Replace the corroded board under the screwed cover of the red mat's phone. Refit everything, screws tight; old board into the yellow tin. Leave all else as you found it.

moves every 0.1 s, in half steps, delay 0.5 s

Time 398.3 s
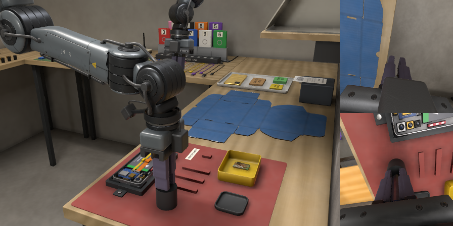C521 R493593388501600500544500590015e417519434 L503576529492599485410500544010e512470605

R501448501
R499464510
R497488517
R497506514
R500512506501500501500
R500512500
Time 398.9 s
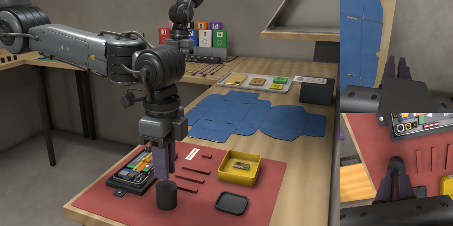C521 R493585388501600500544500590015e416520435 L503576529492599485410500544010e512470605

R500514500
R497514503
hold
hold
hold
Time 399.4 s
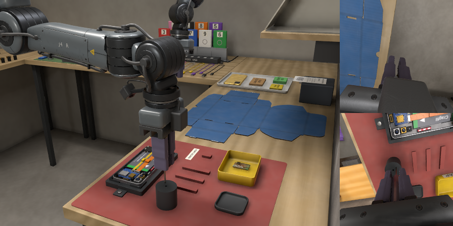C521 R493583391500600500544500590015e414520436 L503576529492599485410500544010e512470605

hold
R500500500
hold
R500500500
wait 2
R500500500500500500486
hold
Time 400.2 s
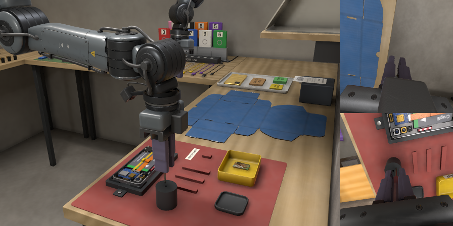C521 R493584391500600500544500590014e415520435 L503576529492599485410500544010e512470605

hold
hold
hold
hold
hold
hold
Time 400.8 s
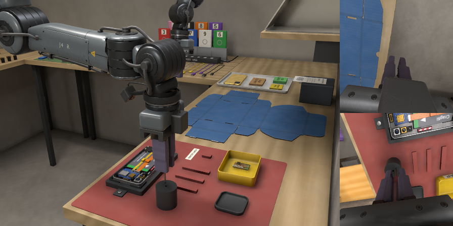C521 R493584391500600500544500590014e415520435 L503576529492599485410500544010e512470605

R500490508
R500480523
R500486551
R500496576
R499504595500500500500
R499504598
